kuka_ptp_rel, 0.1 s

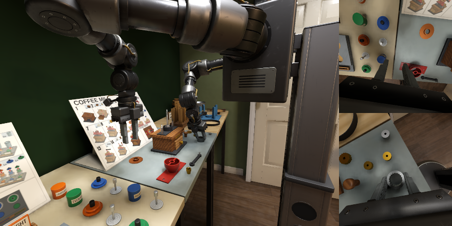R joints 86 -7 -135 105 -72 -3 116, 369 -163 877, -3 -45 -89, -100 7 0, 44. L joints 104 54 -117 127 -73 -2 -16, 409 350 1031, 0 0 -100, 6 -100 0, 39. Torso joints 854. Base. Camera -33 698 1227, 58 -79 -19, -81 -59 -4

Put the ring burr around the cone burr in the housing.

R: PTP_REL {A1 1.76, A2 0.38, A3 1.21, A4 2.20, A5 -0.75, A6 0.94, A7 1.05}
R: GRIP(34.0)
L: PTP_REL {A1 -0.01, A2 0.03, A3 0.00, A4 0.06, A5 0.00, A6 -0.04, A7 0.02}
